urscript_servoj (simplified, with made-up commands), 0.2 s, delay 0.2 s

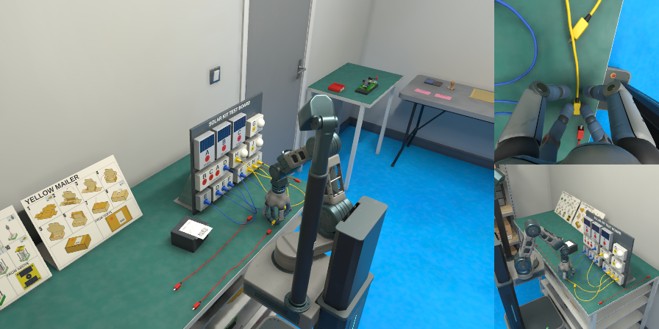R joints 117 -104 14 129 1 36 -158, 275 -222 20, 0 -1 -100, -80 59 -1, 31, tips 0 -29 158, 28 0 158, 0 21 159, -20 0 159. Torso joints 585. Base. Camera -444 1044 1214, 49 -69 -53, -80 -60 4
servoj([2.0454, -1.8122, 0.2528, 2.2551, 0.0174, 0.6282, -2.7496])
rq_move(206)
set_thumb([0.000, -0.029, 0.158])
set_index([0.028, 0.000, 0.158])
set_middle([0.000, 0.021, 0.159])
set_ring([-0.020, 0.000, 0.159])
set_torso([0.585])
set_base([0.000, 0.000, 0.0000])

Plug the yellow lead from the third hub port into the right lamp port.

rq_move(233)
set_middle([0.000, 0.007, 0.154])
set_ring([-0.005, 0.000, 0.153])
set_base([0.000, 0.000, 0.0002])
